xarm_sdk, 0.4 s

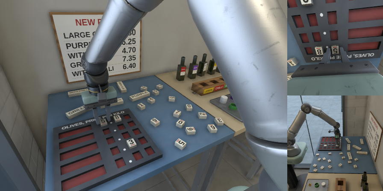R 529 174 37, 0 -1 -100, 2 100 -1, 30. Base. Camera 53 264 413, 76 -42 -50, -47 -88 2
arm.set_servo_cartesian([528.7, 173.9, 36.8, -179.7, -0.1, 178.9])
arm.set_gripper_position(232)
base.move(0.0, 0.0, 0.0)

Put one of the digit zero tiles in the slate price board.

arm.set_servo_cartesian([556.1, 108.5, 58.2, -180.2, 0.0, 180.9])
arm.set_gripper_position(270)
base.move(0.1, 0.0, 0.0)
